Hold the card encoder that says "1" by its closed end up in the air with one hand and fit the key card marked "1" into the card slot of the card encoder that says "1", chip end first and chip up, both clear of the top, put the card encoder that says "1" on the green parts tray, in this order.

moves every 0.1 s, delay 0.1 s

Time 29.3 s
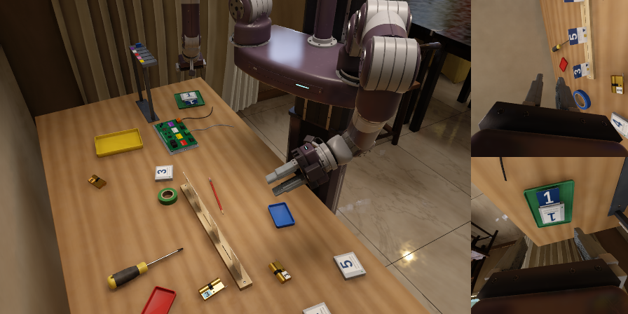C539 R449685622488590541404500471094e466565587 L517655418412542478546586479028e563569404

R502495498
hold
hold
hold
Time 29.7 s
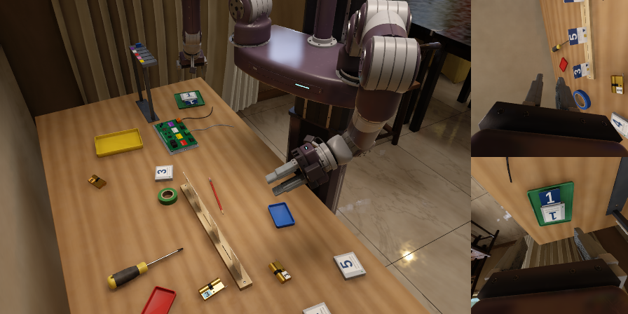C539 R449682621488590541404500472094e466563586 L517655419412542478546586479028e563569404

hold
hold
hold
hold
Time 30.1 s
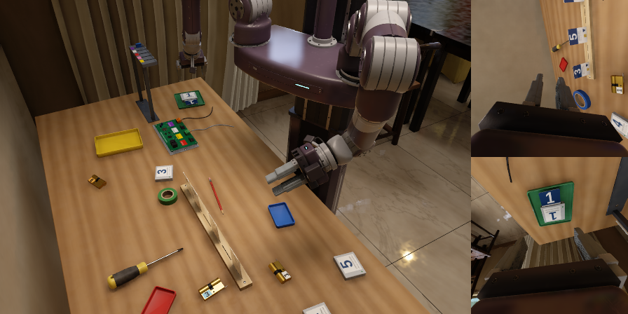C539 R449682621488590541404500472094e466563586 L517655419412542478546586479028e563569404

hold
hold
hold
hold
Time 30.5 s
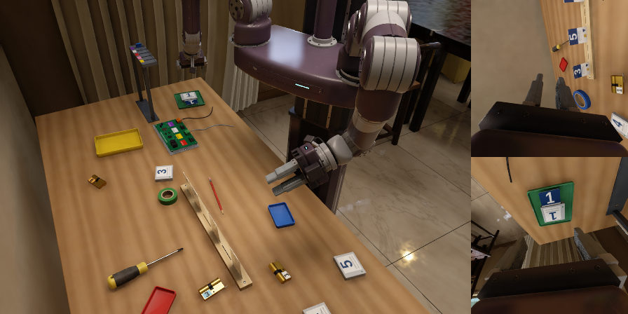C539 R449682621488590541404500472094e466563586 L517655419412542478546586479028e563569404

done
